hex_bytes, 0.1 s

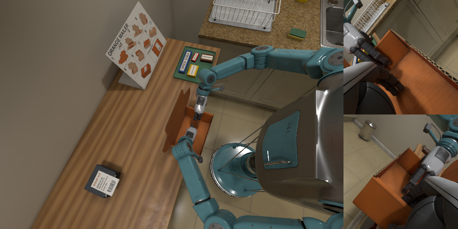R 95 829 336, -3 100 -7, -37 -8 -93, 20, tips 16 32 123, 22 66 125, 4 67 125. L 39 845 207, -7 100 4, -37 1 -93, 64, tips 15 -8 124, 21 -86 125, 4 -89 125. Base. Camera 1762, -6 92 38, 100 7 0

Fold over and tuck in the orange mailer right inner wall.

8057F47F37B4813802F4A7FF8117FA8017E67F68008008008008008008008008004BB800800800800800800800800800800800800
